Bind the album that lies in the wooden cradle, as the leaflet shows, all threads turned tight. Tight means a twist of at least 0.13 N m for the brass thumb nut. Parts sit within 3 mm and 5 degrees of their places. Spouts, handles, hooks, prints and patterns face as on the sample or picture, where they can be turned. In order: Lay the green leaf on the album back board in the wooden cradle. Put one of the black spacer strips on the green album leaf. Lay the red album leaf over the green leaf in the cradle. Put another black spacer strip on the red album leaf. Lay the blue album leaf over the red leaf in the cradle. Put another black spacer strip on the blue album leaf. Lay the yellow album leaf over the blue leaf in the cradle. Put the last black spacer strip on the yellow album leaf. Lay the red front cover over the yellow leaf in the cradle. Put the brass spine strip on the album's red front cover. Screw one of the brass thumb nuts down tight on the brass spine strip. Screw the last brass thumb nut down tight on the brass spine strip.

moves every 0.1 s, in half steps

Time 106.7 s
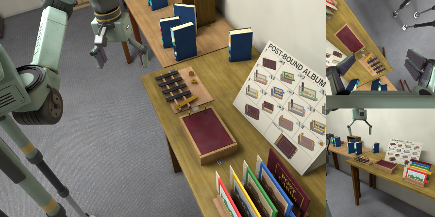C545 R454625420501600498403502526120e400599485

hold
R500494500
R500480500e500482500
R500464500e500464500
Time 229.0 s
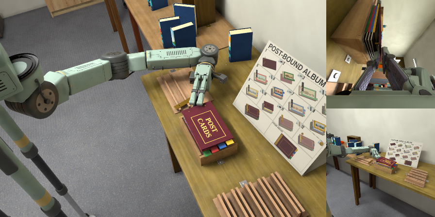C545 R501682433472505404502400495008e430667479

R497498510
hold
hold
R500500498
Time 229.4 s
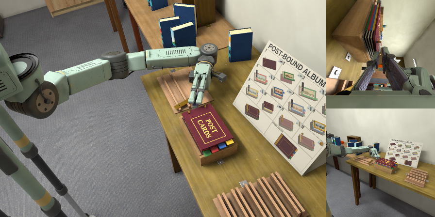C545 R501682434472505404502400495008e429667480

hold
R500502496
R502502496
hold
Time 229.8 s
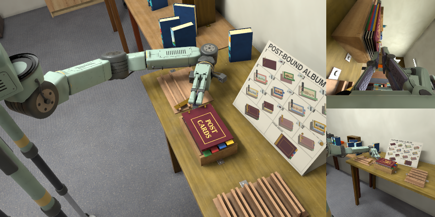C545 R501682434472505404502400495008e429667479

R500500502
R498500504
hold
hold
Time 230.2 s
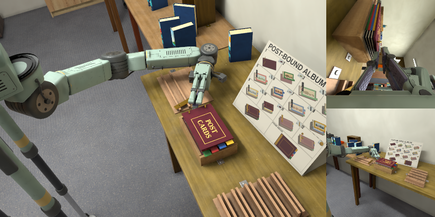C545 R501682434472505404502400495008e429667480

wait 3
R500500502504498500522
R500500504510496499500
R497496508516492500500
R497496510524488499500
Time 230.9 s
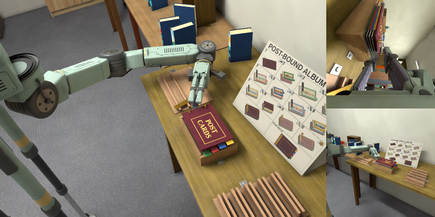C545 R501682435475511404502401488021e427665482

R496494514532482498500
R494492515538478499500
R492492517542476499500
R492492519546476500500
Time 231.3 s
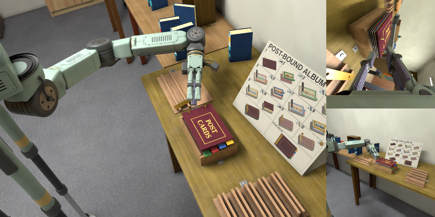C545 R499680438489537408505407462030e416657490

R489490521549476498500
R489492521547476498500
R487492521546476500500
R488494519546476500500
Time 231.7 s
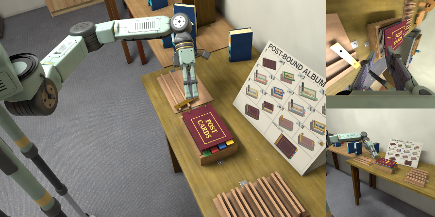C545 R497679442505567426514426434030e404642496

R488494519547476498500
R485496520547476498500
R485498520546476500500
R485502520546476500500
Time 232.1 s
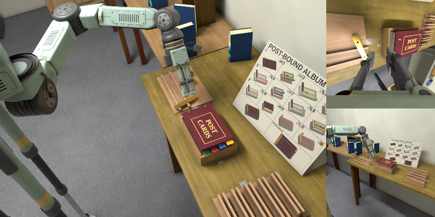C545 R494678446517588455527452416030e397623497

R486506518547476498500
R486508516547476498500
R488512513544478499500e517434478
R493516511540478499500e526474487
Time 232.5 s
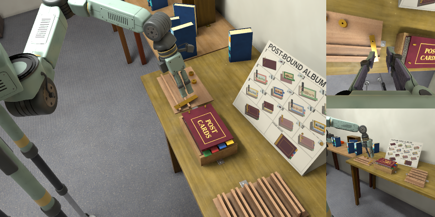C545 R492679449522597486540478411030e397605493

R495516509532482500500e529504497
R497512506524486499500e528514499
R498508502516492500500e522516501
R498508500510496501500e516518502
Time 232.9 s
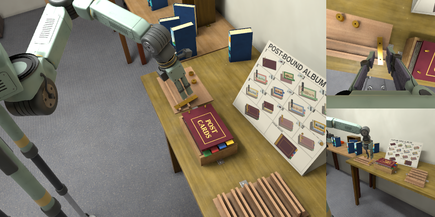C545 R491683451523597511550498414030e402606493

R500504500504498500500
hold
hold
hold
hold
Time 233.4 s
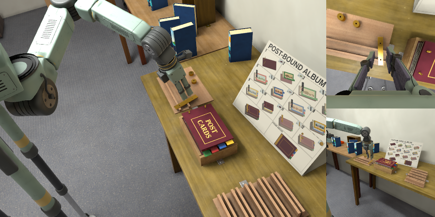C545 R491683451523596513551499414030e403608493

R500510502500500500497
R500522500
R500534500500498500500
R500540498
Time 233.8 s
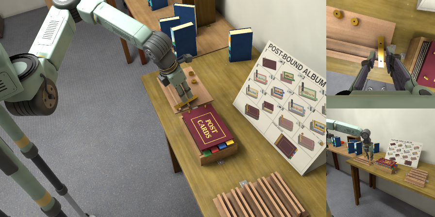C545 R491688451523596513552500415027e404610493

R500538498
R500532500
R498520502
R498514500
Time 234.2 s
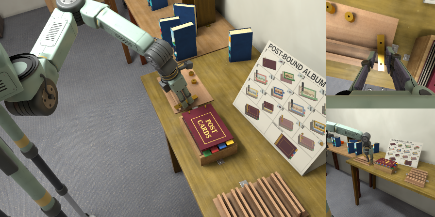C545 R490694451523596513552500415027e405613494

R500506500500500502500
R500502500
hold
hold
R500502500500500500473
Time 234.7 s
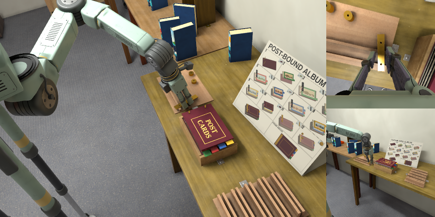C545 R490695451522597513552500415027e406613494

hold
hold
hold
hold
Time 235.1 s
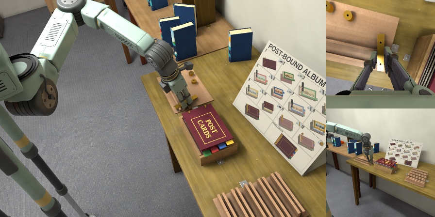C545 R490695451522597513552500415018e405613494

hold
R500496500
R500486500502502500500
R500468496500504500500
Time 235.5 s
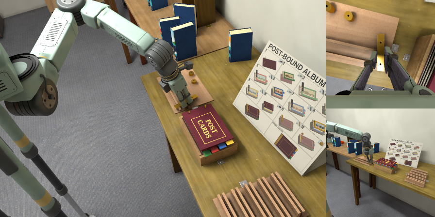C545 R490694451522597514552500414017e405613494

R501450492500508500500
R502438484500512500500
R506430470500514500500
R508436455500516500500
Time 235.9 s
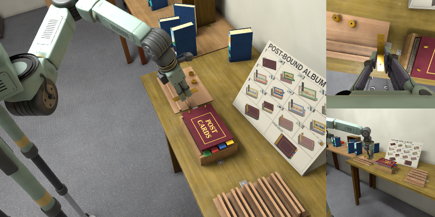C545 R491681447523597512545500411017e404607492

R511452441500516500500
R514470435500516500500
R514490439500514500500
R512502451500510500500
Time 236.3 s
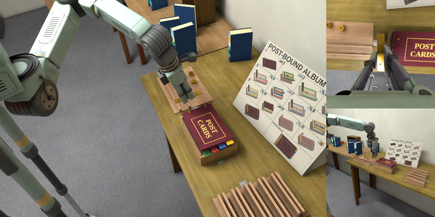C545 R493674435524597509534500406017e412603489

R508506467
R504504482500502500500
R501502494498502500500
R500500498
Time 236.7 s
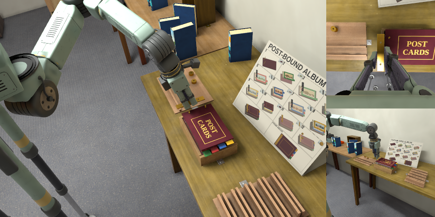C545 R495675430525597509532500405017e416603488

hold
hold
hold
R504500499
